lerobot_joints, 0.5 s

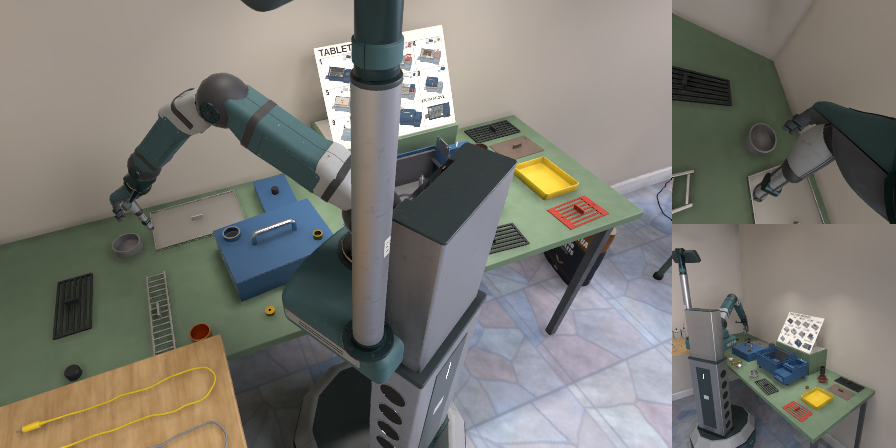R joints -15 53 81 9 0, 717 197 137, -1 0 -100, 96 26 -1, 93, tips 15 -8 124, 21 99 126, 4 102 125. Torso joints 650. Base. Camera -299 516 960, 48 -54 -69, -77 -63 -3
{"j1.pos": -15.4, "j2.pos": 53.2, "j3.pos": 81.0, "j4.pos": 9.3, "j5.pos": 0.2, "grip.pos": 97, "thumb_x.pos": 15.1, "thumb_y.pos": -8.0, "thumb_z.pos": 124.3, "index_x.pos": 21.1, "index_y.pos": 98.7, "index_z.pos": 126.4, "middle_x.pos": 4.1, "middle_y.pos": 101.8, "middle_z.pos": 125.5, "t1.pos": 649.5, "forward.pos": 0.0, "left.pos": 0.0, "turn_left.pos": 0.0}

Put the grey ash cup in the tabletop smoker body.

{"j1.pos": -15.7, "j2.pos": 73.3, "j3.pos": 51.8, "j4.pos": 17.7, "j5.pos": 0.4, "grip.pos": 97, "thumb_x.pos": 15.1, "thumb_y.pos": -8.3, "thumb_z.pos": 124.4, "index_x.pos": 21.2, "index_y.pos": 101.8, "index_z.pos": 125.2, "middle_x.pos": 4.1, "middle_y.pos": 101.6, "middle_z.pos": 125.5, "t1.pos": 649.6, "forward.pos": 0.2, "left.pos": 0.0, "turn_left.pos": 0.0}
